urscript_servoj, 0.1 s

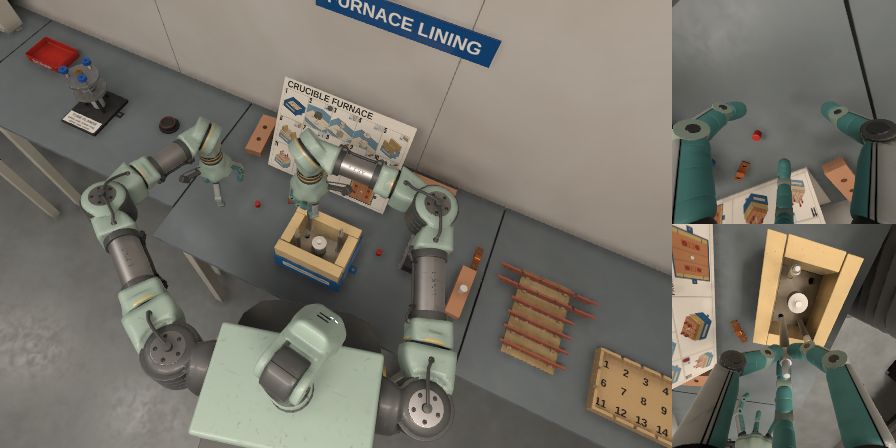R joints 96 2 -86 82 -123 116 73, 484 75 1009, -1 0 -100, -86 52 1, 7, tips 0 -10 145, 11 6 146, -10 6 146. L joints 85 48 -93 78 -123 99 76, 564 358 881, 1 0 -100, 25 97 0, 94, tips 0 55 147, 48 -28 147, -48 -27 147. Torso joints 358. Base. Camera -28 -37 1953, 45 3 -89, 19 -98 6
servoj([1.6713, 0.0270, -1.5016, 1.4227, -2.1532, 2.0272, 1.2698]) # right
rq_move(243) # right
set_thumb([0.000, -0.010, 0.145]) # right
set_index([0.011, 0.006, 0.146]) # right
set_middle([-0.010, 0.006, 0.146]) # right
servoj([1.4789, 0.8424, -1.6179, 1.3686, -2.1431, 1.7260, 1.3202]) # left
rq_move(86) # left
set_thumb([0.000, 0.055, 0.147]) # left
set_index([0.048, -0.028, 0.147]) # left
set_middle([-0.048, -0.027, 0.147]) # left
set_torso([0.358])
set_base([0.000, 0.000, 0.0000])

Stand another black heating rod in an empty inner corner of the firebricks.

servoj([1.6063, 0.0252, -1.5230, 1.4421, -2.1868, 1.9726, 1.2902]) # right
rq_move(219) # right
set_thumb([0.000, 0.013, 0.130]) # right
set_index([-0.019, -0.009, 0.122]) # right
set_middle([0.019, -0.012, 0.121]) # right
servoj([1.4790, 0.8432, -1.6178, 1.3699, -2.1431, 1.7261, 1.3209]) # left
rq_move(85) # left
set_index([0.048, -0.028, 0.146]) # left
